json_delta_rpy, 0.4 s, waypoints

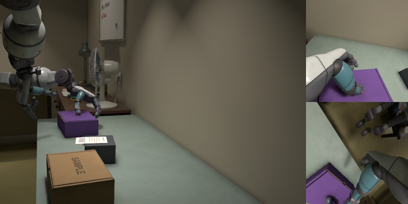R 608 53 142, 70 41 -58, -65 3 -76, 84, tips 21 -14 152, 22 126 154, 8 54 93. L 826 83 87, -18 -70 -69, -98 3 22, 69, tips 21 -14 153, 30 -103 154, 5 -103 155. Base. Camera 434 -1321 416, 47 86 -18, 88 -47 4

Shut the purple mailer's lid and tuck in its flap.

{"right": {"position": {"x": -1.7, "y": -44.1, "z": -2.8}, "rotation": {"roll": -0.3, "pitch": -3.0, "yaw": -4.7}, "grip": 0.54, "thumb": {"thumb_x": 0.1, "thumb_y": 16.7, "thumb_z": 1.5}, "index": {"index_x": -0.9, "index_y": -11.4, "index_z": 0.2}, "middle": {"middle_x": 0.0, "middle_y": 0.0, "middle_z": -0.2}}, "left": {"position": {"x": 1.4, "y": 18.3, "z": 33.3}, "rotation": {"roll": 0.5, "pitch": -0.8, "yaw": -0.5}, "grip": 0.41, "thumb": {"thumb_x": -0.1, "thumb_y": -11.1, "thumb_z": 0.0}, "index": {"index_x": 0.0, "index_y": 12.1, "index_z": 0.0}, "middle": {"middle_x": 0.5, "middle_y": 12.0, "middle_z": 0.0}}, "base": {"forward": -0.1, "left": 0.0, "turn_left": 0.0}}
